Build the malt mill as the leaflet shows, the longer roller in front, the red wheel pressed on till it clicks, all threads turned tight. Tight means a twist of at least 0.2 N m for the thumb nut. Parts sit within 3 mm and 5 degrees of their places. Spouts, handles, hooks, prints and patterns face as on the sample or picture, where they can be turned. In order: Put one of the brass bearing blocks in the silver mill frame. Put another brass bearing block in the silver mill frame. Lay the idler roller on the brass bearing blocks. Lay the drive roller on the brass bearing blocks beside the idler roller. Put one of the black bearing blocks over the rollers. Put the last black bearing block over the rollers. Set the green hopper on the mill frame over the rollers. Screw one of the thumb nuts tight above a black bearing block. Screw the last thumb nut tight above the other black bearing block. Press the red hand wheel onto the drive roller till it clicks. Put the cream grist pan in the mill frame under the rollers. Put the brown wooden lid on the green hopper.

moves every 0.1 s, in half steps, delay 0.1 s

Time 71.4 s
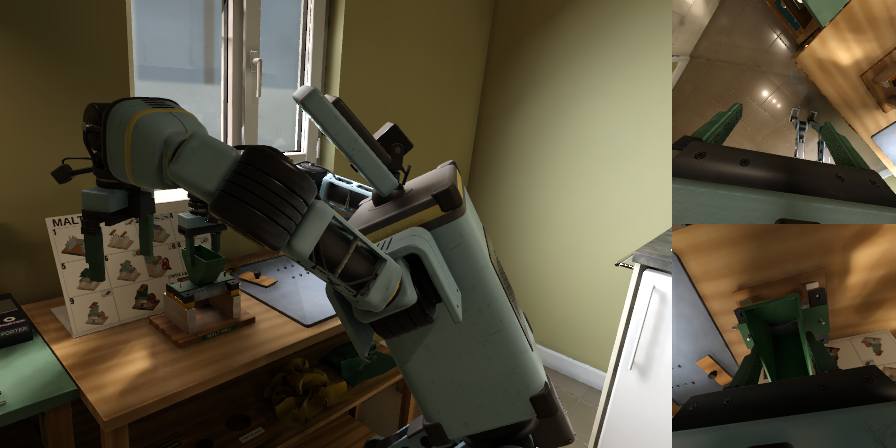C517 R426616537500600500428500431056e488569583 L422579430501600501524499597110e483536384

hold
hold
hold
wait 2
R500476500
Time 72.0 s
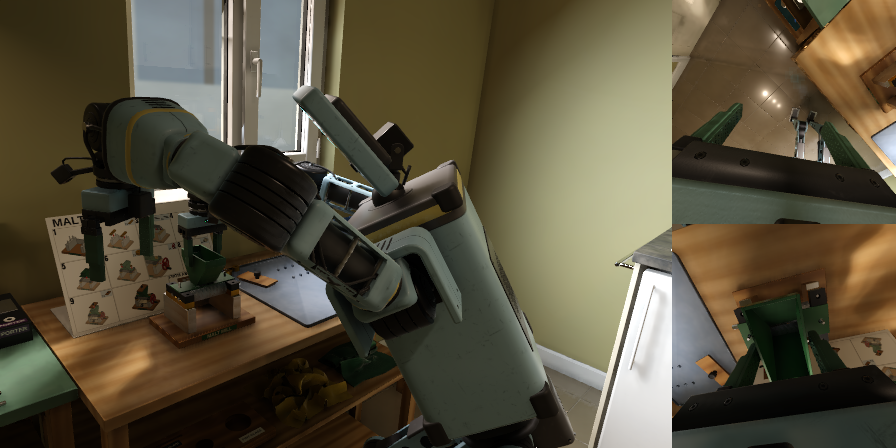C517 R426616537500600500428500431066e488569583 L422579430501600501524499597110e483536384

R500450500
R500424500
R500414510500502500496
R500426544500506500500
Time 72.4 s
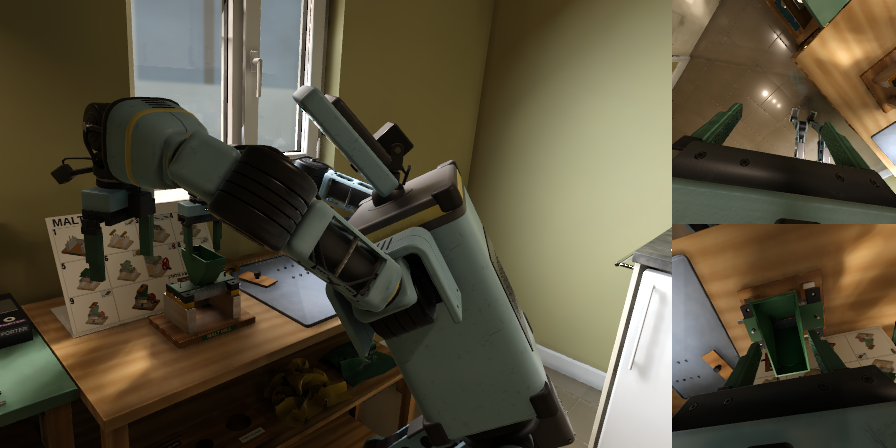C517 R426606537500600500428500431066e488564581 L422579430501600501524499597110e483536384

R499450580500508500496
R497468598500508500500
R497476602500508500496e526490540
R499482602500508500500e526490538
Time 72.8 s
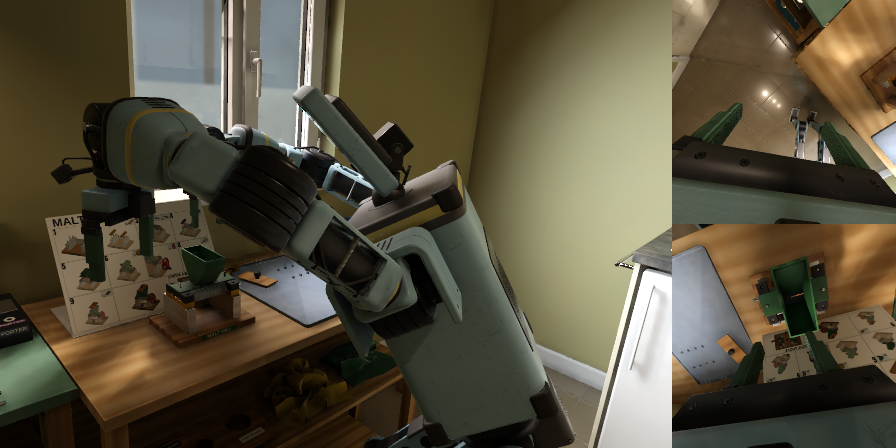C517 R426594552500600500425500434058e492559586 L422579430501600501524499597110e483536384

R499486604502508500496
R499492602502506500500
R499498604500506500496
R499506604500508500500
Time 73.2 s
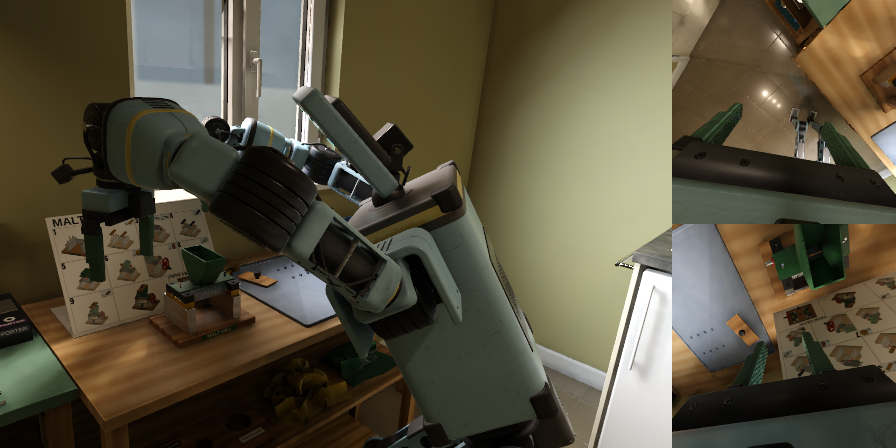C517 R426590575500600500421500439050e497558594 L422579430501600501524499597110e483536384

R499512604502508500496
R499520600502508500500
R499528598500508500496
R499544592500506500500
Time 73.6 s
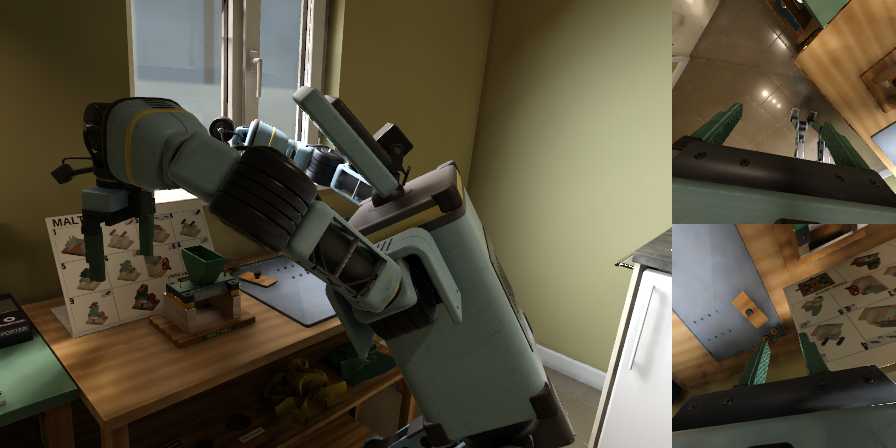C517 R426593597500600500418500443042e499561599 L422579430500600501524499597110e483536384

R499558584502506500495
R499574568502506500500
R498584548502504500500
R500590528500504500500
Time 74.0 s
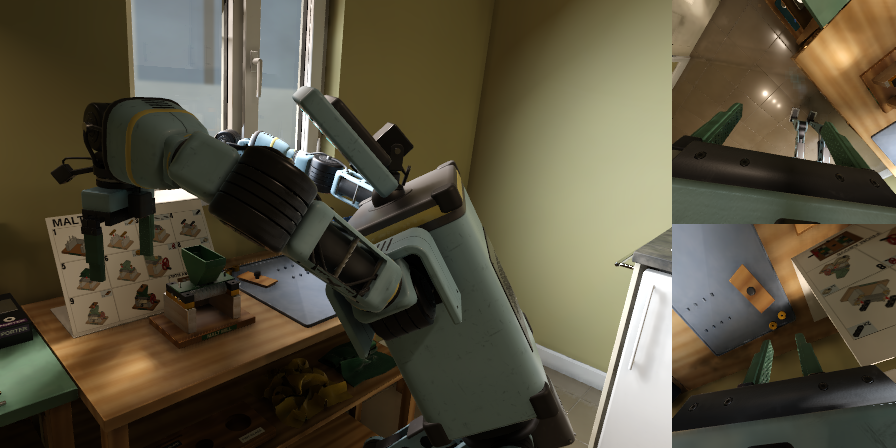C517 R426605615500600500415500447033e499567601 L422579430500600501524499597110e483536384

R500586512
R500578504
R500570500
R500568498
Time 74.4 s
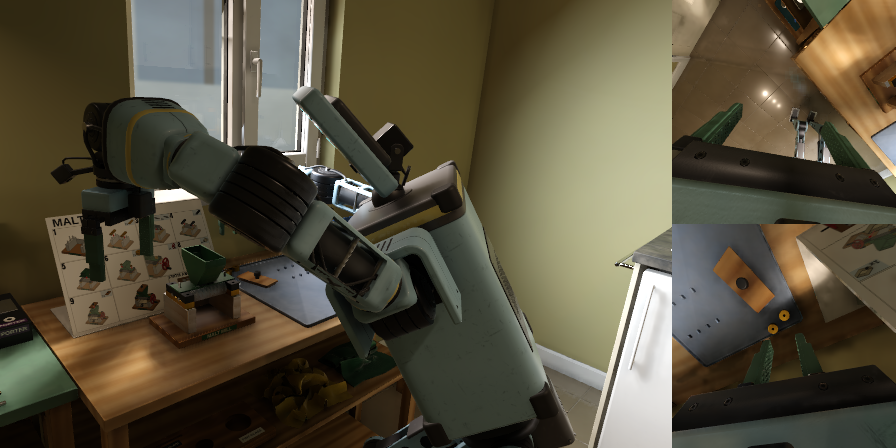C517 R425624620500600500414500449033e501577605 L422579430501600501524499597110e483536384

R500568500
R500568502
R500566500
R500558500
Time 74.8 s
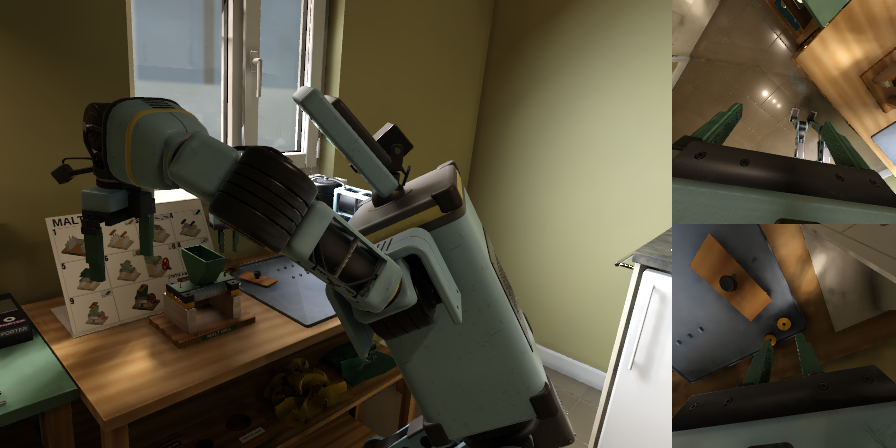C517 R425639620500600500414500449033e501584607 L422579430501600501524499597110e483536384

R500548500
R500526498
R500508500
hold
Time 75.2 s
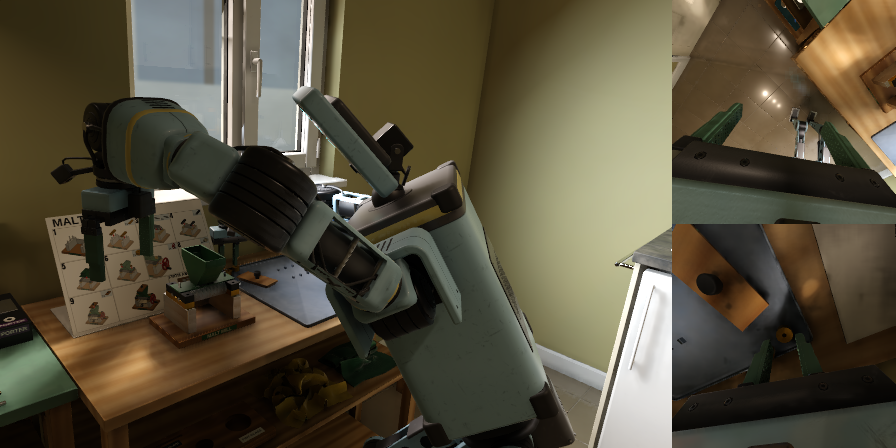C517 R425650619500600500414500449033e501589606 L422579430501600501524499597110e483536384

hold
hold
R502514496
R502528496e504504500
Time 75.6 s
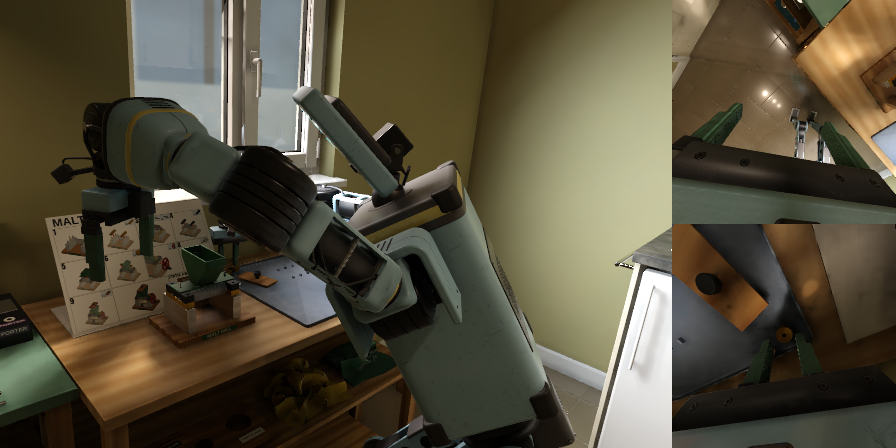C517 R425650620500600500414500449033e501589607 L422579430501600501524499597110e483536384

R502532498
R500526498
R500518498500502500500
hold
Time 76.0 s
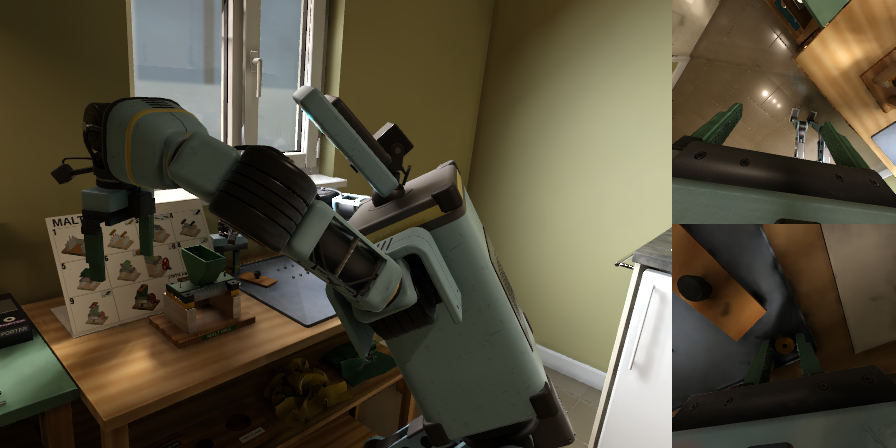C517 R426656619500600500414500449033e501591606 L422579430501600501524499597110e483536384

hold
R500498500500500500497
R500500500500500500497
R500500500500500500497
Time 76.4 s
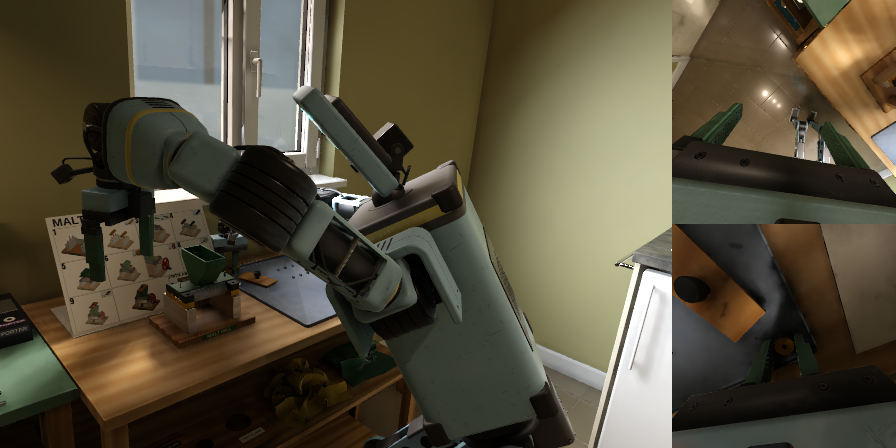C517 R426656619500600500414500450030e501591606 L422579430501600501524499597110e483536384

hold
R500500500500500500497
hold
R500500502500500500497
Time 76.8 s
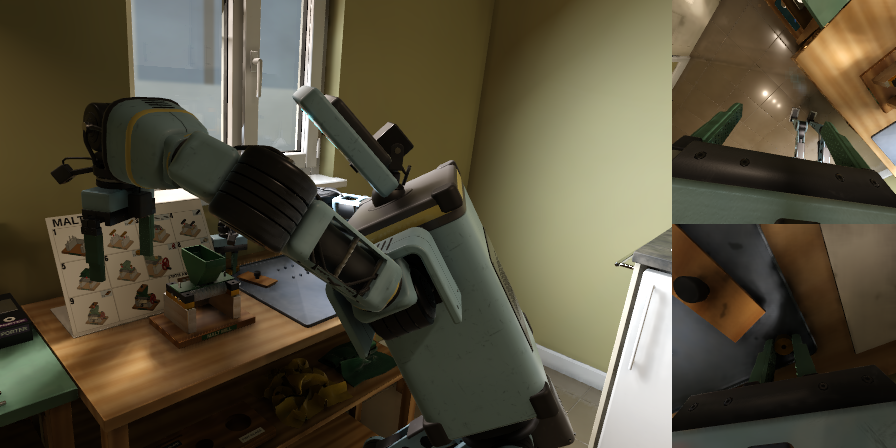C517 R426656619500600500414500450024e501591606 L422579430501600501524499597110e483536384

hold
R500500500500500500497
R500500498500500500497
R500500500500500500497
R500500500500500500497
R500500500500500500497
R500496500500498500497
R502476498500496500497
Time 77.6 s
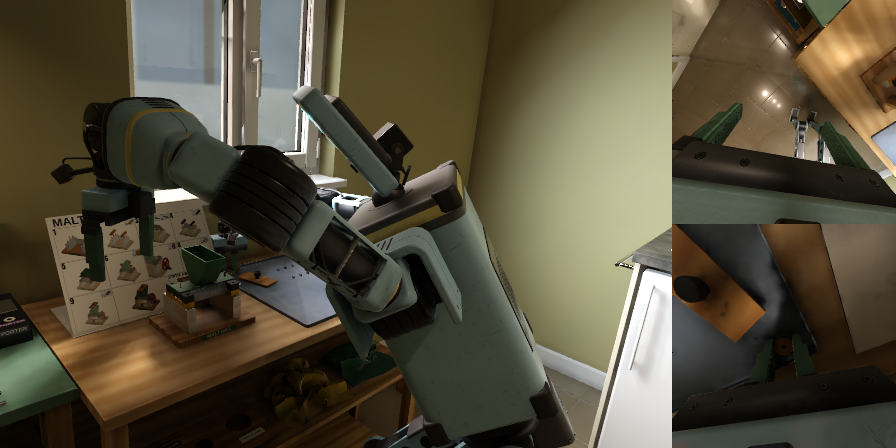C517 R426656619500600500414500450023e501591606 L422579430501600501524499597110e483536384

R508450492500492500497
R524432476500482500497
R540426456500474500497
R551428443500472500497
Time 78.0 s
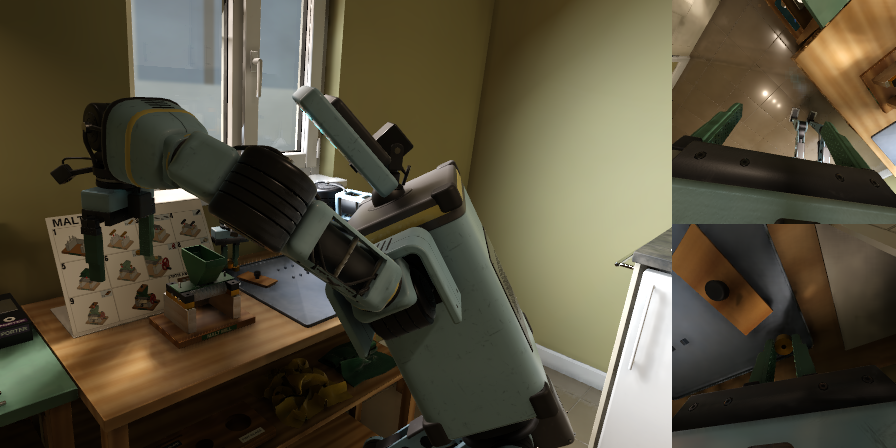C517 R428647616500600500418500443023e505586610 L422579430501600501524499597110e483536384

R553432435500472500497
R549436427498472498497
R543440420498472498497
R537442412498472498497
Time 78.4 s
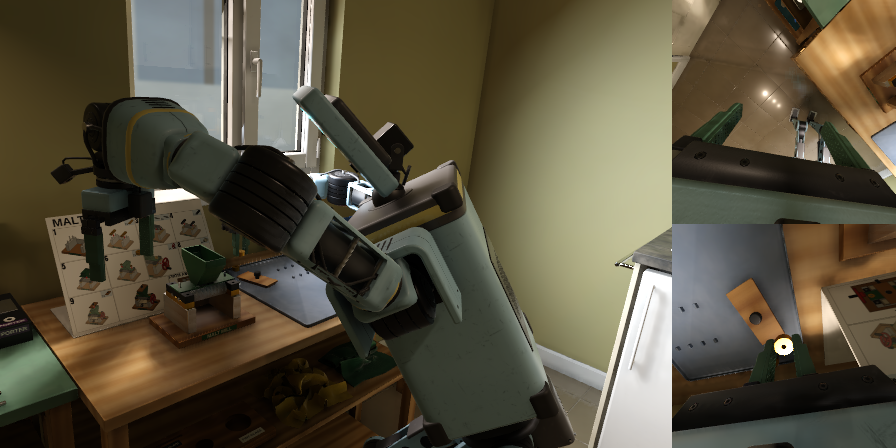C517 R439632603499600501432500427023e515579618 L422579430501600501524499597110e483536384

R531444408498472498497
R519446406500472500497e484472484
R511450404500472500497e472470474
R501452402498472498497e462470464
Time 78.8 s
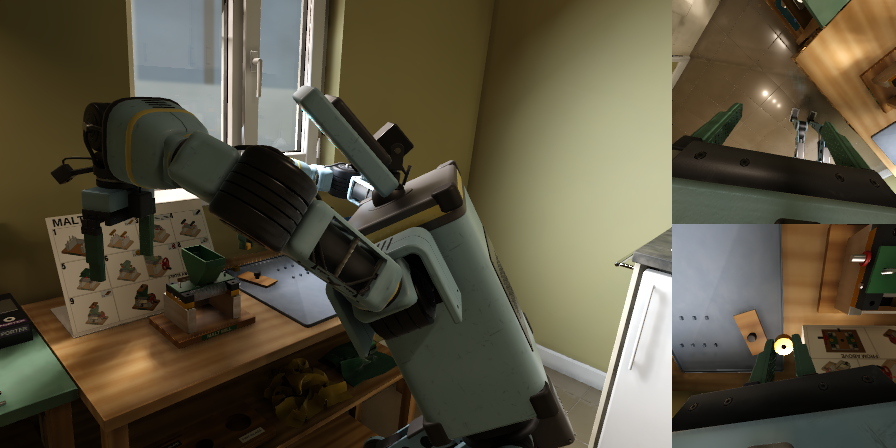C517 R446619583499600501449500414023e514573617 L422578430501600501524499597110e483536384

R493454402498472498497e456472456
R481454402500470500497e449472443
R473460404500470500497e447474435
R461462406500472500497
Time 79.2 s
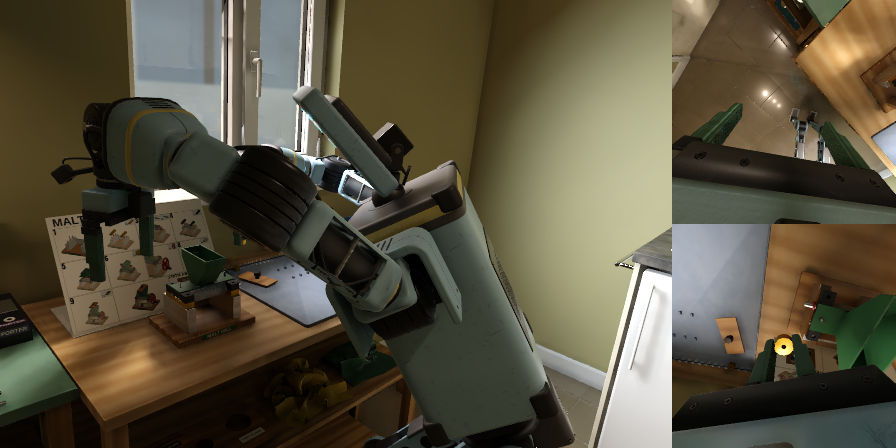C517 R444609562500600500469500405023e505567607 L422579430501600501524499597110e483536384

R451466409500470500497
R441472413500468500497
R433480419500468500497
R427490429500468502500
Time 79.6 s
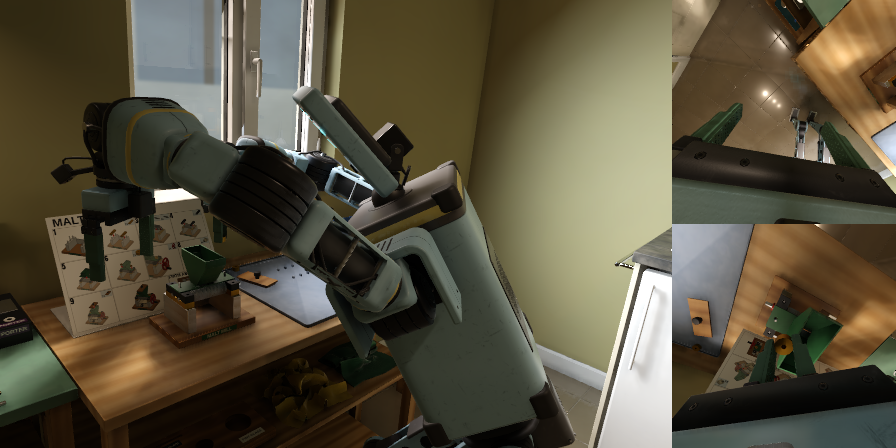C517 R434602542500600501492501400023e492562589 L422579430500600501524499597110e483536384

R423502441500468502500
R434522457500470502500
R450542471500474502500
R470546488500484502500
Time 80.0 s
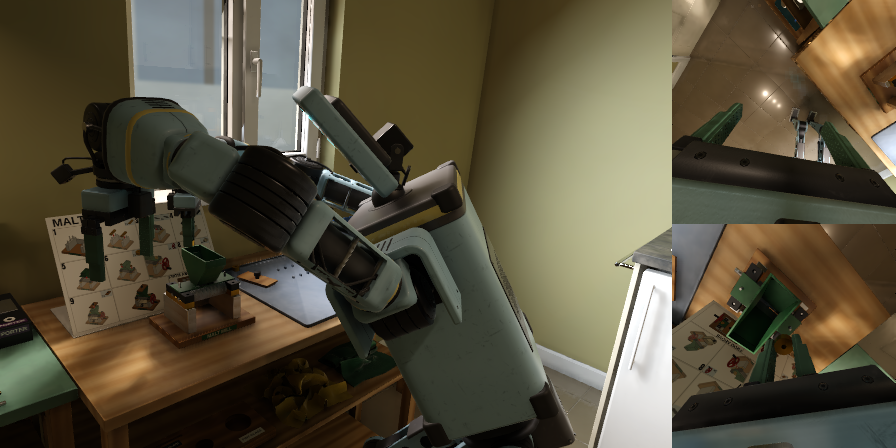C517 R419602528501600500516500401023e484564565 L422579430501600501524499597110e483536384

R490536496500492502500
R498528502
R500524502
R500524500500502500497
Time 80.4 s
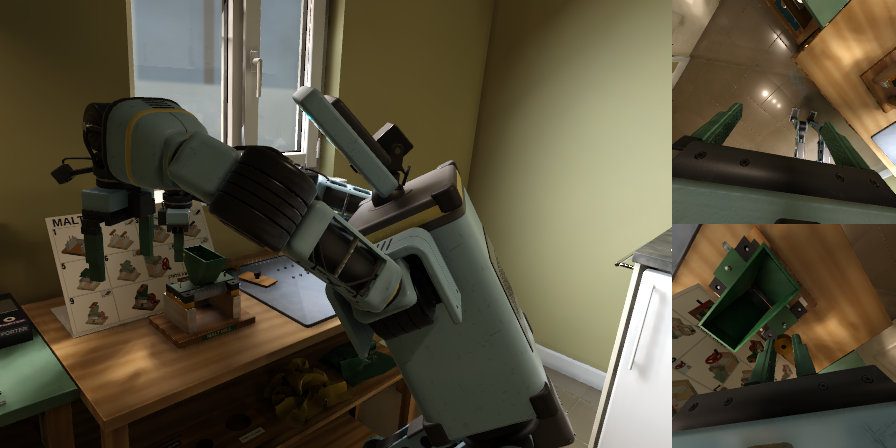C517 R415610526500600500525500403023e482568562 L422579430501600501524499597110e483536384

R500522500500500500497
R500522500500500500497
R500522500500500500497
R500522500500500500497
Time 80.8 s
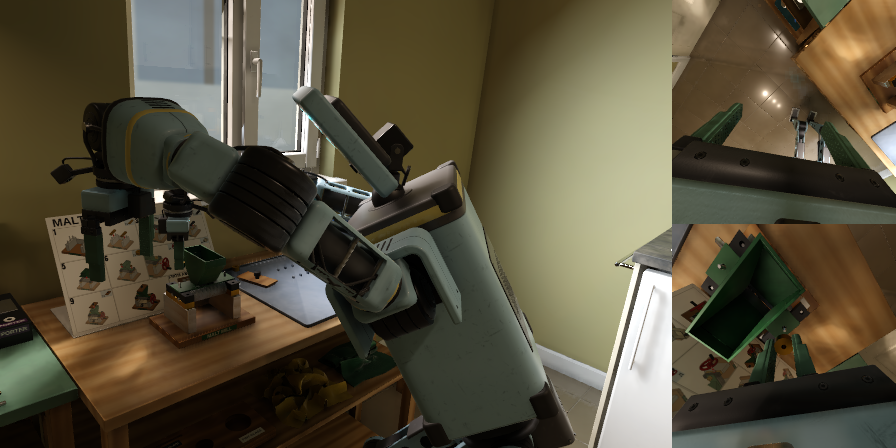C517 R415615526500600500524500403023e482571563 L422579430501600501524499597110e483536384

R500522500500500500497
R500522500500500500497
R500520500
R500514500500500500497
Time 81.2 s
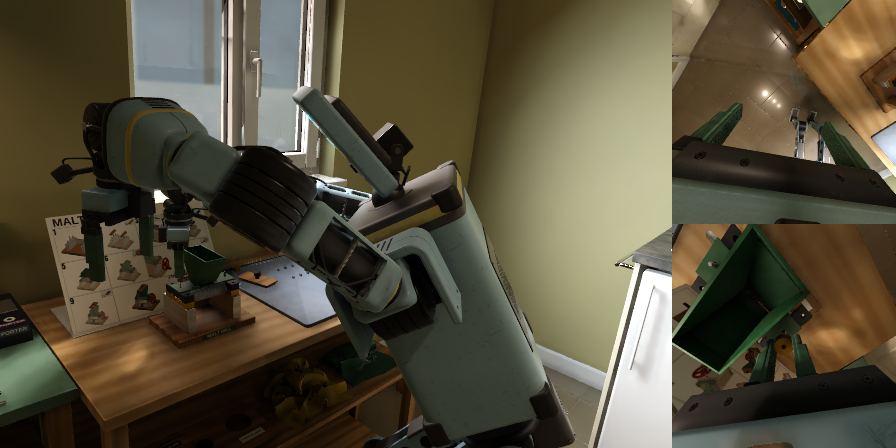C517 R415620526500600500524500403023e481574564 L422579430501600501524499597110e483536384

R500506500500500500497
R500500500500500500497
R502498500500500500497
R502498500500500500497
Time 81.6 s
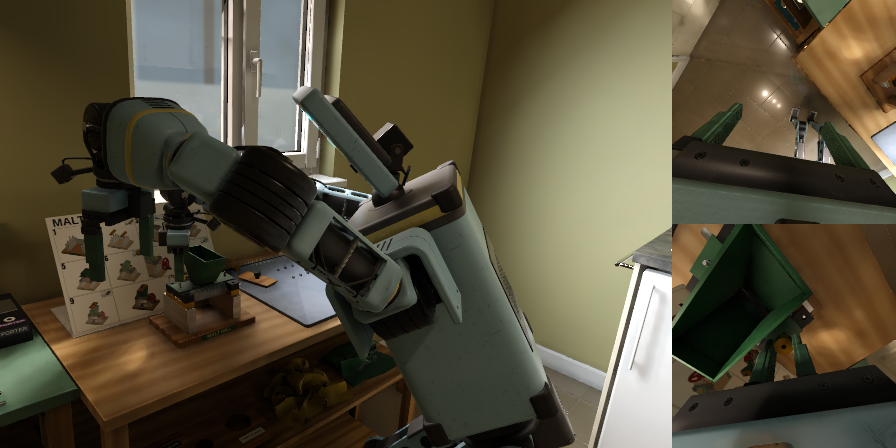C517 R415622526500600500524500403023e481575564 L422579430501600501524499597110e483536384

hold
R500500500
R500500500500500500497
R500500500500500500497
R498506500500500500497
R498512498500500500497
R498518498500500500497
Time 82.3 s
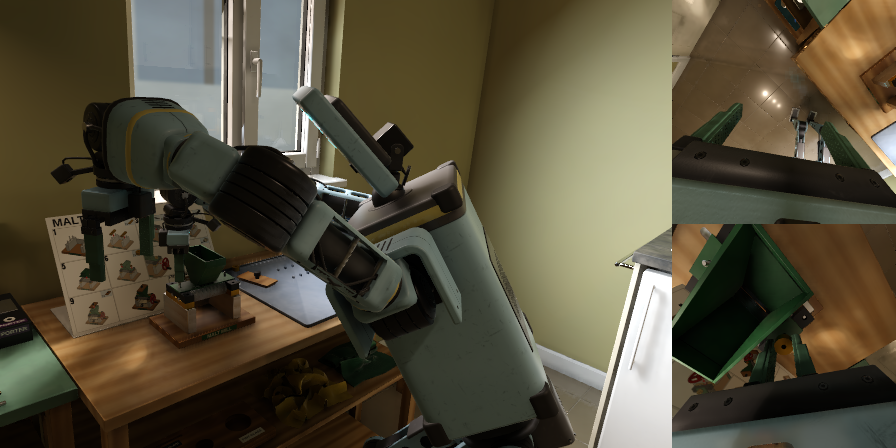C517 R415623526500600500524500403023e481575565 L422579430501600501524499597110e483536384

R500520500500500500497
R500514500500500500497
hold
hold
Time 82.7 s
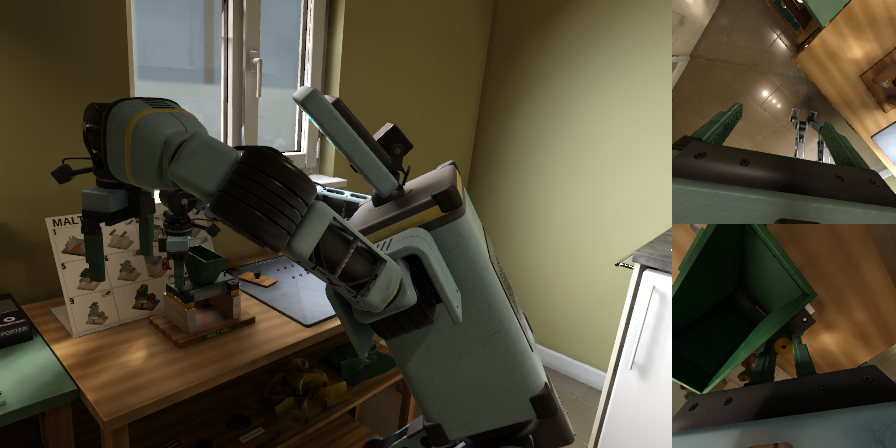C517 R415626526500600500524500403023e481577564 L422579430501600501524499597110e483536384

R500502502500546500492
R500502502500590500500
R500502502500604500500
R500502502500606500500e498494498
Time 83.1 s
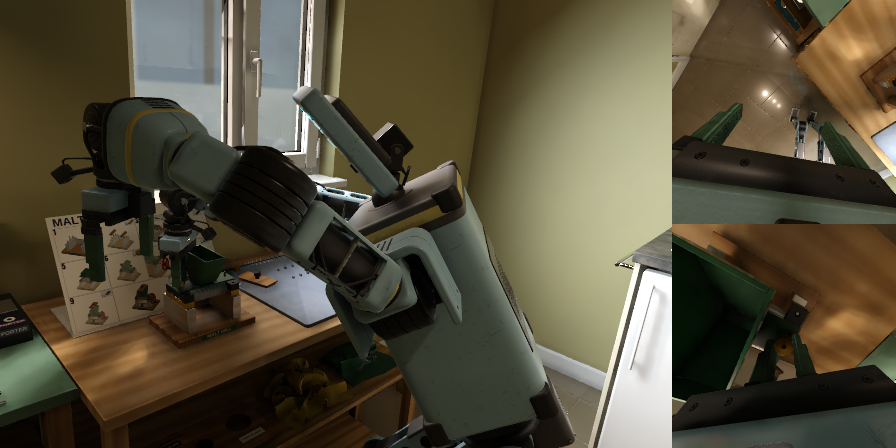C517 R415626526500600500481500402023e481576565 L422579430501600501524499597110e483536384

R500502502500606500500
R500502500500608500500
R500502500500606500500
R500502500500606500500
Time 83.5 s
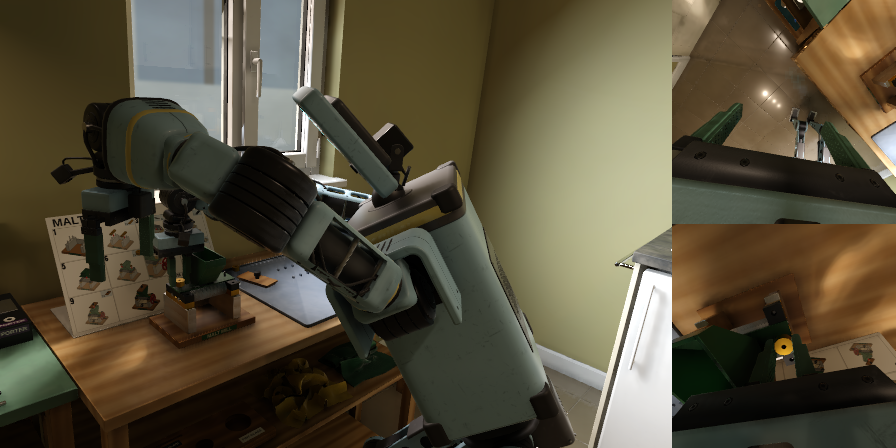C517 R415626526500600500416500446023e481575564 L422579430501600501524499597110e483536384

R500502500500606500500
R500502500500606500500
R500502500500606500500e502492500
R500502500500606500500
